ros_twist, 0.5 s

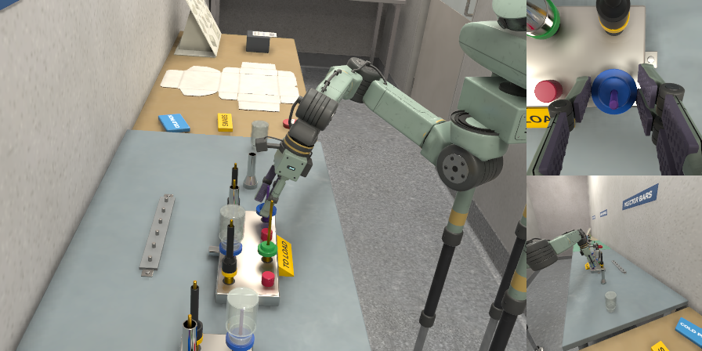R 692 -44 72, 34 -9 -94, -24 -97 0, 45. Base. Camera 1009 981 715, -25 -84 -47, -97 25 7

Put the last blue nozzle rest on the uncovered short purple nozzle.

twist: {linear: {x: 0.000, y: 0.000, z: 0.001}, angular: {x: 0.00, y: 0.00, z: 0.00}}
gripper: {position: 0.055}
cmd_vel: {linear: {x: 0.000, y: 0.000}, angular: {z: 0.000}}
